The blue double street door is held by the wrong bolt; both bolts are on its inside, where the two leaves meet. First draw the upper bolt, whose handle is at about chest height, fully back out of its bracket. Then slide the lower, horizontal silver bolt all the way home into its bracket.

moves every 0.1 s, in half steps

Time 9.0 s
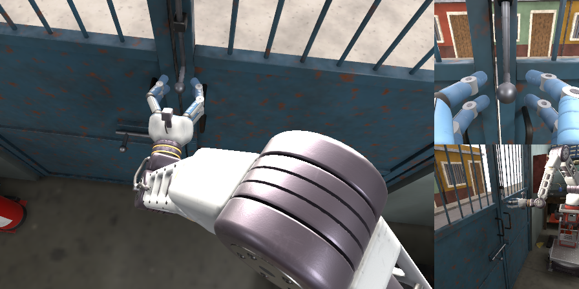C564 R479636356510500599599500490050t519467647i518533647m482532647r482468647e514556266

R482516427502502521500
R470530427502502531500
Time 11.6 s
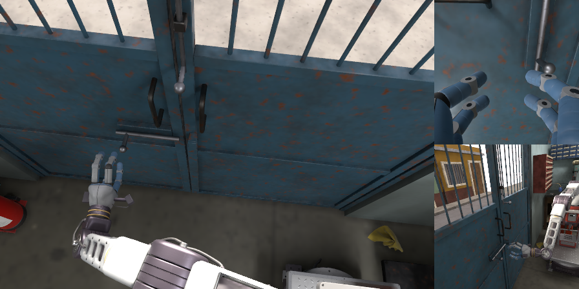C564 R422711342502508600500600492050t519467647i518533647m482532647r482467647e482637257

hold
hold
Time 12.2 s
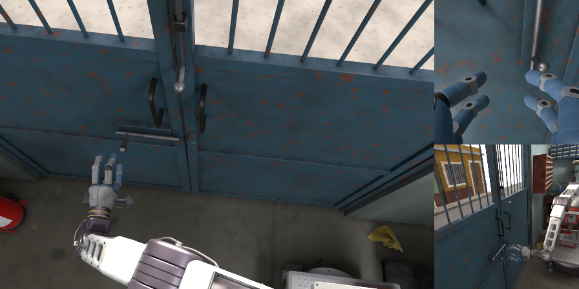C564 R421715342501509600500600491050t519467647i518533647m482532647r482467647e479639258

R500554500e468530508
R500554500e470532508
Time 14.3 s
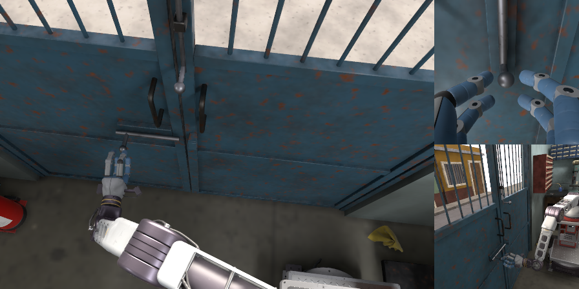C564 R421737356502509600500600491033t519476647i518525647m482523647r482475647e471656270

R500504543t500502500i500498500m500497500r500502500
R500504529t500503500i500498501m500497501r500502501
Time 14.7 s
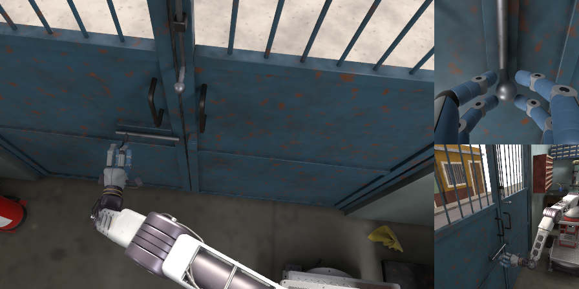C564 R421737364503509600500600491022t519481646i518519646m482517646r482481646e473659274

Rt500504500i500496500m500496500r500504500
Rt500504500i500496500m500495500r500504500
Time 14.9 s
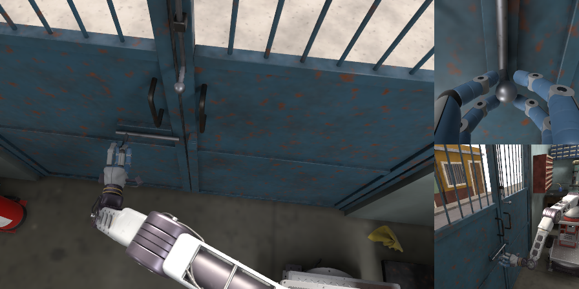C564 R421737365503509600500600491018t519483647i518517646m482515647r482483646e473659274

R500500500t500505500i500495500m500495500
Rt500504500m500495500r500504500
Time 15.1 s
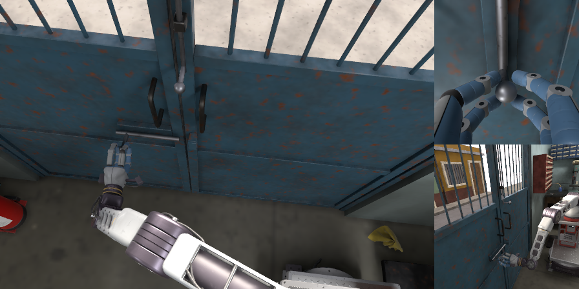C564 R421737365503509600500600491012t519486646i518514646m482512647r482485646e473659274

Rt500504500i500496500m500495500r500504500
Rt500505500i500495500m500495500
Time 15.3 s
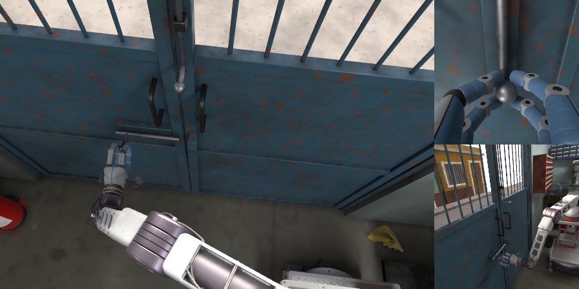C564 R421737365502509600500600491008t519488646i518512646m482510647r482487646e473659274

Rt500502500m500495500r500504500
Rt500499500i500495500r500504501
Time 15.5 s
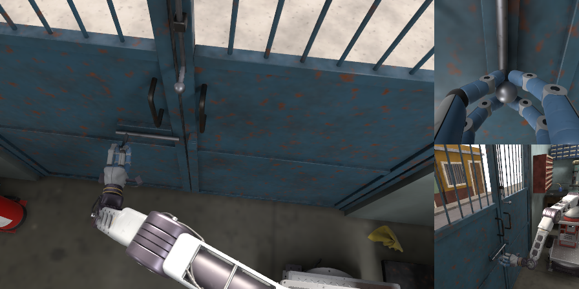C564 R421737365503509600500600491004t519490647i518510647m482507647r482489646e473659274

R501502496i500501500
R509502494r500505500
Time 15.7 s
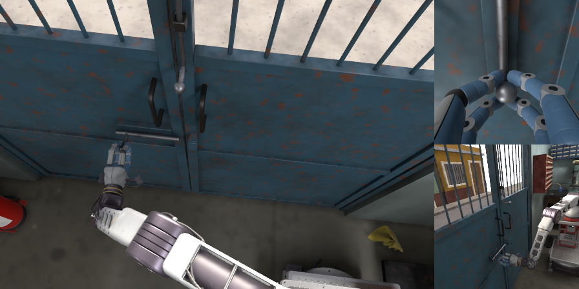C564 R421737365503509600500600491004t519489647i518509647m482505647r482490647e473659274

R522500494t500505498i500493497m500493497r500507497
R537498497t500512495i500483492m500484492r500515492
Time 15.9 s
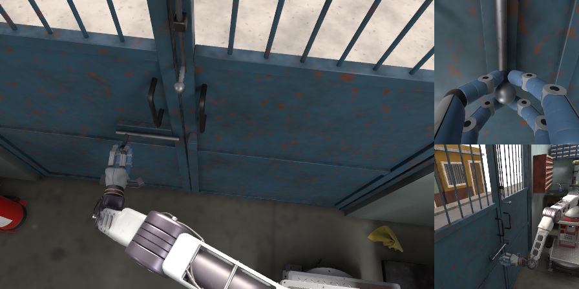C564 R422738364502509600500600491005t519489647i518510647m482506647r482492647e473658274

R554498496t500517492i500475487m500476485r500523486
R566498495t500517491i500475485m500472482r500527483
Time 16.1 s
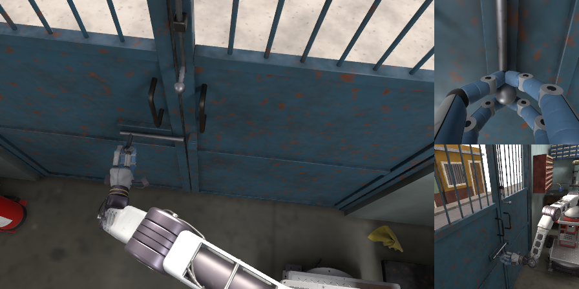C564 R428738364502509600500600491000t519493645i518504645m482504646r482493646e473654275

R571498494t500519490i500473483m500469480r500529482
R567500493t500521488i500470480m500467477r500531479
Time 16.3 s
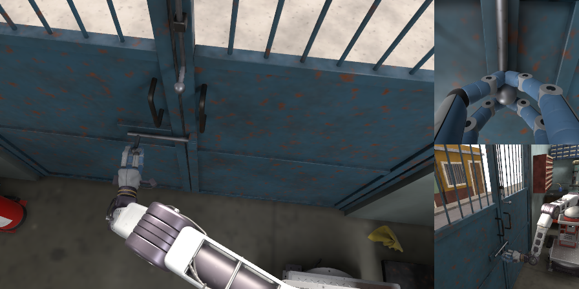C564 R433737364502509600500600491000t519494645i518504645m482504646r482494646e474650277

R558500493t500521487i500469479m500466476r500533478
R548500495
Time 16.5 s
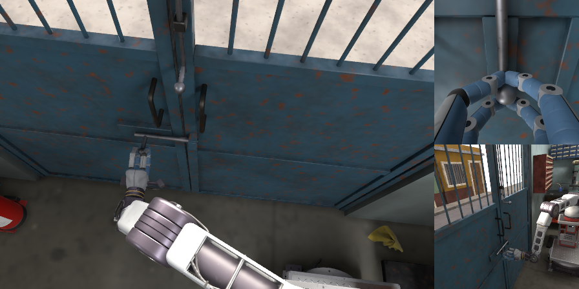C564 R440738363502509600500600491000t519494645i518504645m482503646r482494646e475648278

R537498497m500466476
R523498498
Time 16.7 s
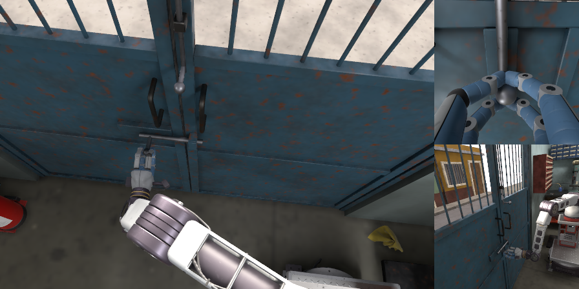C564 R443737362501509600500600491000t519494645i518504645m482504646r482494646e476646279

R516500499
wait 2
R511500498t499517490i500474483m500470480r500528482
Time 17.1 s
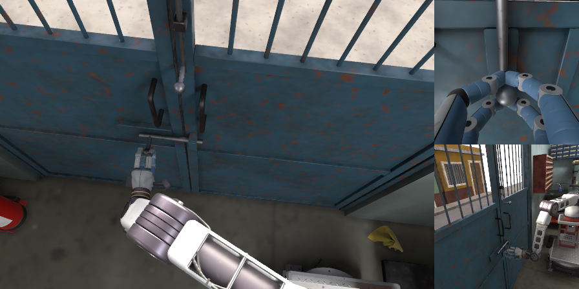C564 R443737362501509600500600491000t519494645i518504645m482504646r482494646e476646279

R509500498t500500498i500494495m500492493r500508494
R504500499t500482501i500520501m500519500r500482500
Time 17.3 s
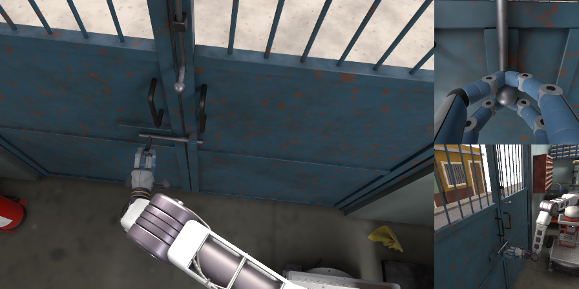C564 R443737362502509600500600491000t518494645i518504645m482504646r482494646e476646279

R502500500t500478501i500530502m500529500r500472501
R498502500t500477502i500528503m500531501r500472502
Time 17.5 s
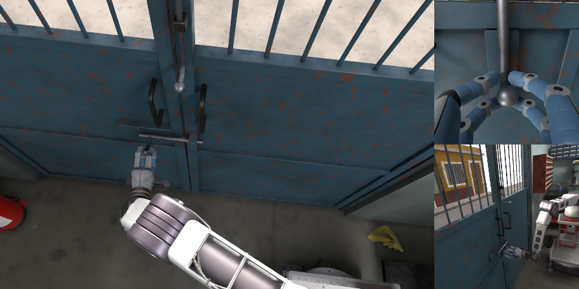C564 R444737363503509600500600491021t519480646i518517645m482517646r482483645e476646280

R493500496t500501501i500503501m500507501r500496501
R493500484t500504500i500496500r500504500
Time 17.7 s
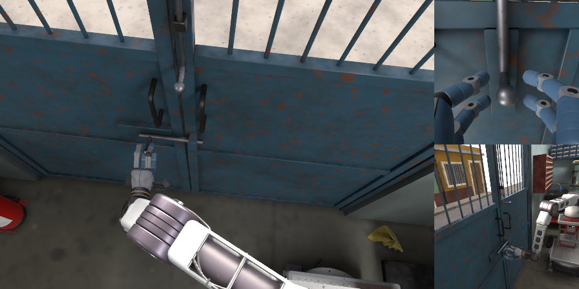C564 R443737363502509600500600491043t519471646i518529646m482531646r482470647e476646279

R496498469t500502500i500497500m500495500r500504500
R499494445t500494500i500505500m500502500r500496500
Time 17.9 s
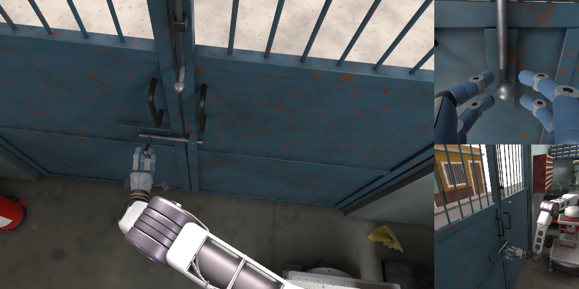C564 R443737361502509600500600491031t519477646i518524646m482526647r482475647e475646277

R498492426t500490500i500510500m500508500r500492500
R498490408t500489500i500511500m500510500r500489500
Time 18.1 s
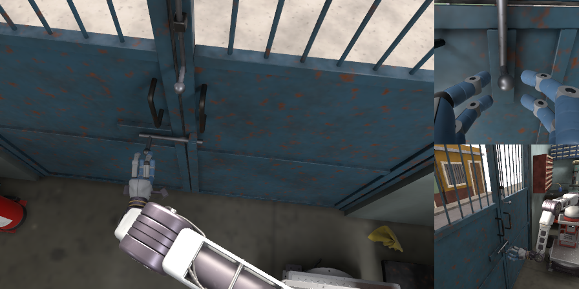C564 R443737352502509600500600491042t519471647i518528646m482529647r482471647e473643273

R497490402t500489500i500512500m500511500r500489500
R499490404t500489500i500512500m500512500r500488500
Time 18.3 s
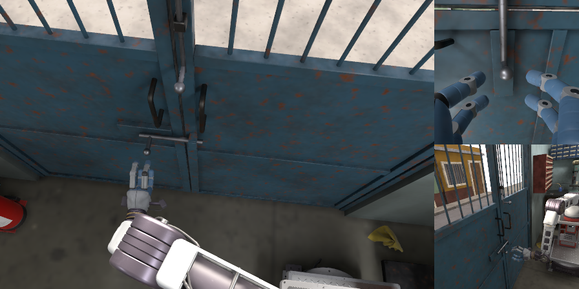C564 R442736345502509600500600491052t519466646i518533646m482533647r482466647e470641267

R498492416t500489500i500512500m500512500r500488500
R500494437t500489500i500512500m500512500r500488500
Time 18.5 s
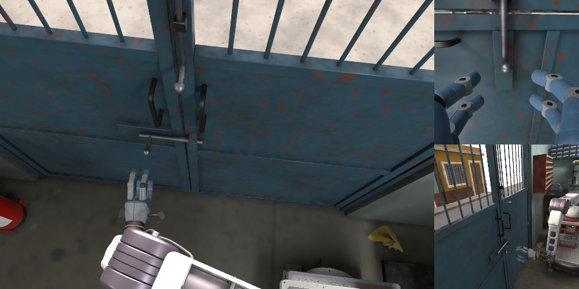C564 R442735336502509600500600491066t519459647i518541647m482540647r482460647e467639261

R500496457t500490500i500511500m500511500r500489500
R500496478
